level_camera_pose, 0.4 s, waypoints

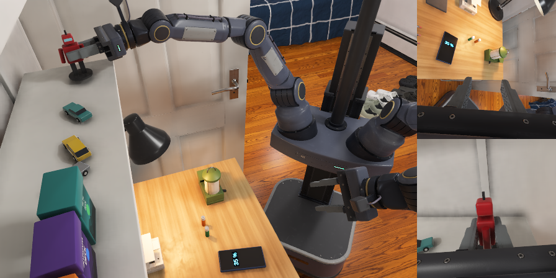R -350 315 689, -89 9 -44, -44 0 90, 23. L 242 609 461, -61 65 45, -15 -66 74, 48. Camera 1707, -3 66 75, 100 5 0
R413579422411509456456500590023 L561652365439565545485434574048

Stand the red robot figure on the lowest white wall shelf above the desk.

R413579422410508457456500590001
